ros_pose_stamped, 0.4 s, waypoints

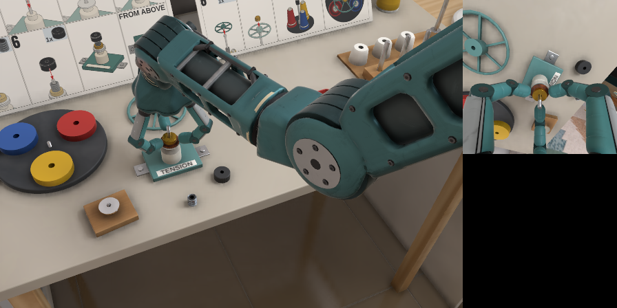R 554 159 55, 0 0 -100, -100 8 0, 33, tips 0 -25 137, 21 12 136, -21 12 136. Camera -4 287 648, 61 -27 -74, -38 -92 1
pose: {position: {x: 0.5537, y: 0.1595, z: 0.0555}, orientation: {x: -0.679, y: 0.734, z: 0.001, w: 0.001}}
gripper: {position: 0.0326}
thumb: {thumb_x: 0.0000, thumb_y: -0.0253, thumb_z: 0.1366}
index: {index_x: 0.0212, index_y: 0.0122, index_z: 0.1360}
middle: {middle_x: -0.0209, middle_y: 0.0121, middle_z: 0.1362}

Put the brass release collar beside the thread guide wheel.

pose: {position: {x: 0.5533, y: 0.1594, z: 0.0560}, orientation: {x: -0.679, y: 0.734, z: 0.000, w: 0.002}}
gripper: {position: 0.0227}
thumb: {thumb_x: 0.0000, thumb_y: -0.0193, thumb_z: 0.1366}
index: {index_x: 0.0171, index_y: 0.0102, index_z: 0.1360}
middle: {middle_x: -0.0169, middle_y: 0.0101, middle_z: 0.1362}
